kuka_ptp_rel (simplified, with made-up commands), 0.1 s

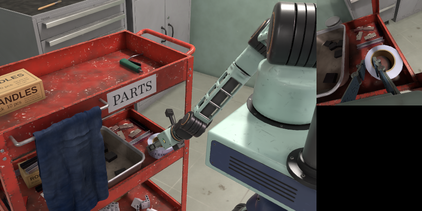R joints 61 107 34 87 -16 -34 -56, 556 -181 512, 69 -6 -72, -9 -100 -1, 27. Torso joints 363. Camera -161 572 1339, 58 -63 -53, -74 -67 -1

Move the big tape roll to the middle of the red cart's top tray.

PTP_REL {A1 -0.45, A2 -0.03, A3 0.01, A4 0.30, A5 0.43, A6 -0.53, A7 -0.06}
GRIP(0.0)
